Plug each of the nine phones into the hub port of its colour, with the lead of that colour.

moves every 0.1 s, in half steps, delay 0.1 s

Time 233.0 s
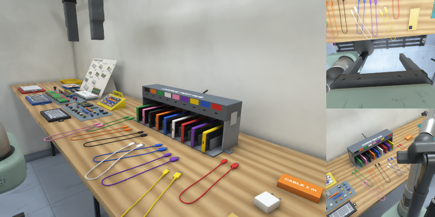C516 R464495354500600500565500424110e380444389

hold
B500496500
B500485500
B500470500
B500456500
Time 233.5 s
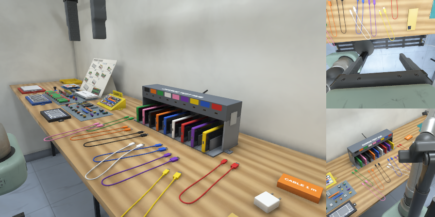C516 R466495351500600500565500424110e382444387

B500447500
B500442500
B500442500
B500446500
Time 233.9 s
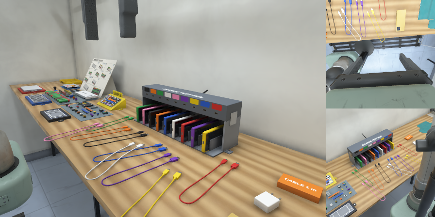C516 R482495333500600500565500424110e396444370

B500454500
B500465500
B500479500
hold
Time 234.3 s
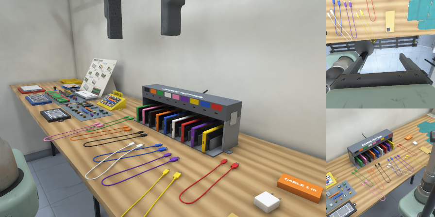C516 R495495318500600500565500424110e411444353

hold
hold
hold
hold
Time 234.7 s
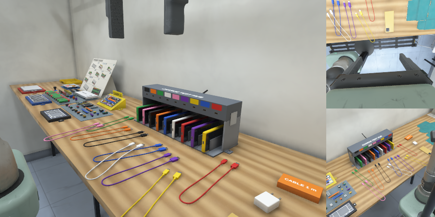C516 R494495319500600500565500424110e411444353

hold
R503508527501500498460
R506518558503500497460
R507524582504500495460
R509528593504500495500
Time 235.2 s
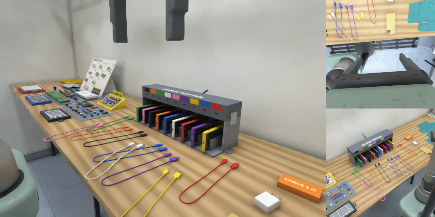C516 R495497325501600501565500424110e409444354

R509530600504500495460
R508532602507500494460
R508532602507500494460
R508530602505500493477
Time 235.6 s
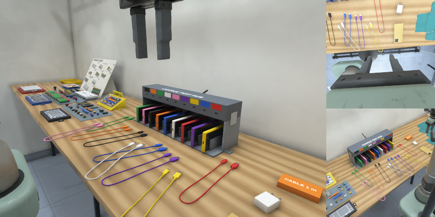C516 R497503346505600504565500424036e404443355

R509530600505500493500
R509530600507500494500
R508532602506500496500
R510532602506498496500
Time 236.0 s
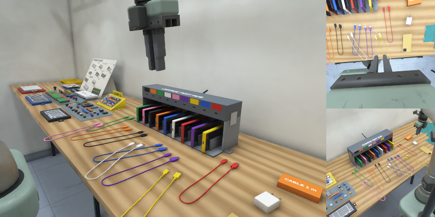C516 R499511371510599508565500424013e404443357

R509530600505498493500
R509530600505500493500
R509530600507500494500
R511532600507500494500
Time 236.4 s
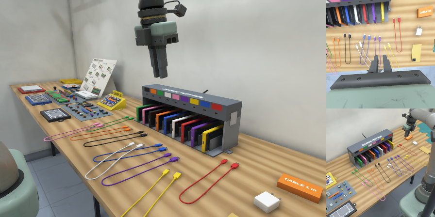C516 R500518393514598512565500424013e408443361

R509530600505500493500
R508530602505500493500
R508530602507500494500
R509530600506500496500
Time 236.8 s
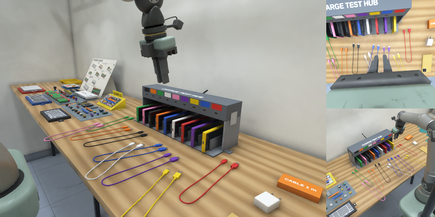C516 R502524413518597515565499424013e412445366

R508530595504500495500
R508528591505500493500
R507522571
R504514551503500497500
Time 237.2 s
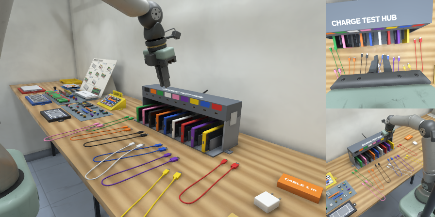C516 R504531434522596518565500424013e419448375

R501508524
R500502506
hold
hold
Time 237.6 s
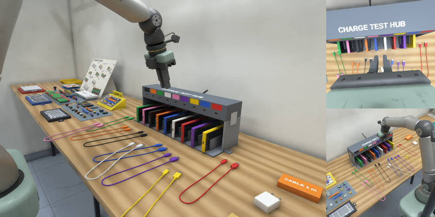C516 R504533441523595519565500424013e421449378

R480520490
R456542481499498502500
R434560471493492506500
R426570465487486512500
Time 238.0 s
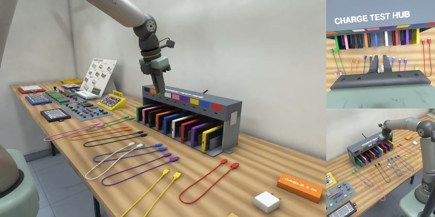C516 R496541437521596518567500426013e418448376

R420576463483484517500
R419576465483484517500
R425580467483484517500
R438582472484484515500
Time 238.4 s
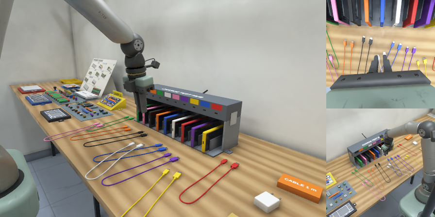C516 R480555430509599509575499434013e417447376

R462572481487488512500
R483556489490490509500
R495532496
hold
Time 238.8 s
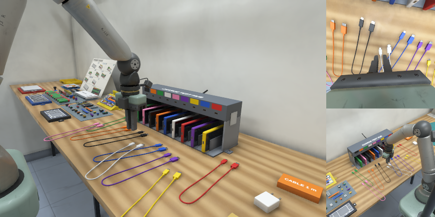C516 R473570426500600500580500441013e422450381

hold
R500498500499500502500
hold
hold
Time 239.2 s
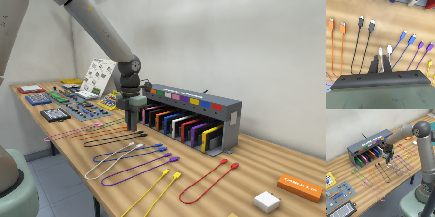C516 R473570426500600500580500441013e423451382

R499516497495500492500
R498532493489500485500
R497540492486500482500
R501542492486502482500
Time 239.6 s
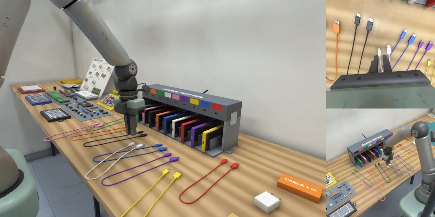C516 R473575425507600494580491441013e423451384

R501536496491502486500
R501528498
R501520498
R500516500
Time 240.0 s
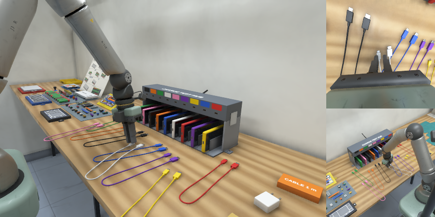C516 R473582424515598489579481441013e422454391

R497508501
R495510502
R494510504498500499500
R494510504499500502500
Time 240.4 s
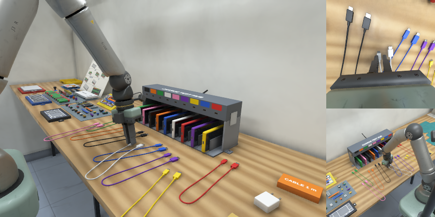C516 R473582425515598489578481441012e423454392

R492510505505500508500
R494512504511500515500
R497510501516500521500
R497502501516500521500
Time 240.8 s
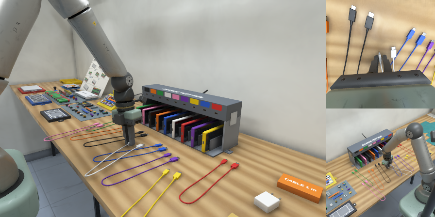C516 R471584426508599494580490440013e425455391

R497498501510500512500
R499498504505500504487
R497496503
R497498503
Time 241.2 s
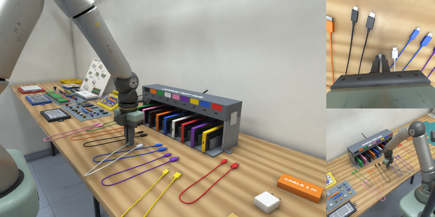C516 R471584426500600500580500440006e430455387

hold
hold
R500504500
R497510501
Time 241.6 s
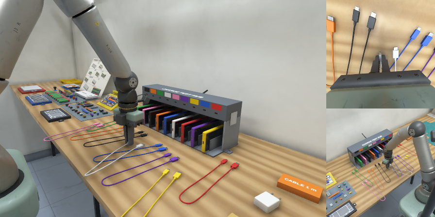C516 R470584426500600500580500440006e429455387

hold
hold
R502482501
R508458501500504500500
R528450504500508500500
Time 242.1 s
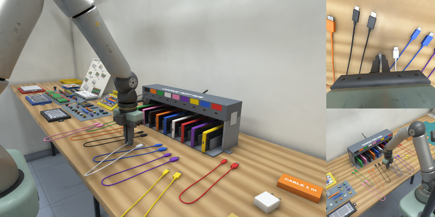C516 R470583427500600500580500440006e429454386

R553464507500512500500
R579482511500518500500
R598494514500520500500
R605502517500520500500
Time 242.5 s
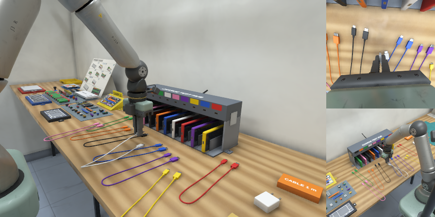C516 R481575428500600500574500433006e430454385

R601502517500518500500
R576502519
R551502517
R525500512
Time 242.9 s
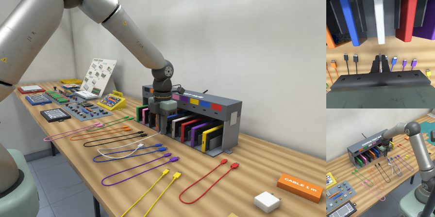C516 R502575432499600500565500424006e442463391

hold
R500500500
hold
hold
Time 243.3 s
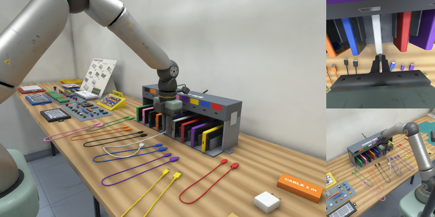C516 R505575433500600500565500424006e444464392

hold
hold
R499500502
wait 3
R505500504
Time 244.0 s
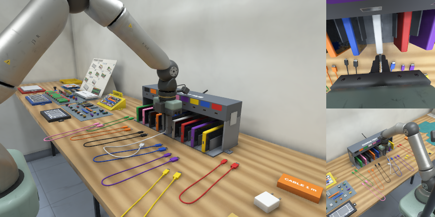C516 R505575434500600500566500424006e444464392

R510500506
R512500509
R510500508
R510500508
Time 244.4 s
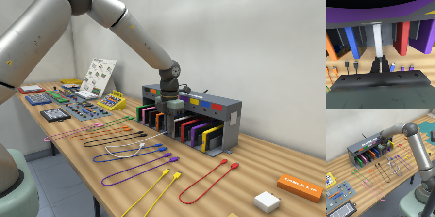C516 R507575435500600500565500424006e445466393

R513500511
R516500515
R521500519
R517500513
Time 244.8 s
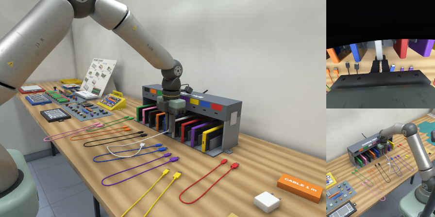C516 R508575436498600499565500424006e446467394

hold
R514500514
hold
R513500511
R508500507
